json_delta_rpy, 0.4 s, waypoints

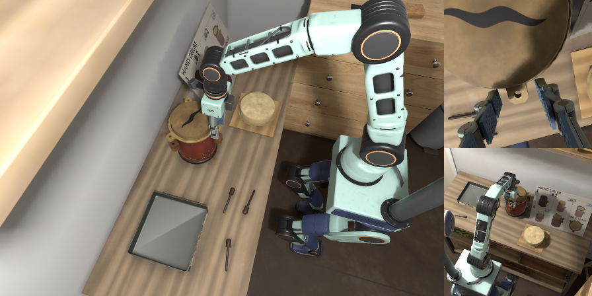R 515 11 193, 1 0 -100, -3 -100 0, 50. Base. Camera 344 481 950, 15 -46 -88, -96 -28 -2

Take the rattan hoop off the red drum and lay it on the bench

{"arm": {"position": {"x": 0.0, "y": -0.4, "z": 0.5}, "rotation": {"roll": 0.0, "pitch": -0.1, "yaw": 0.0}, "grip": 0.07}, "base": {"forward": 0.0, "left": -0.1, "turn_left": 0.0}}
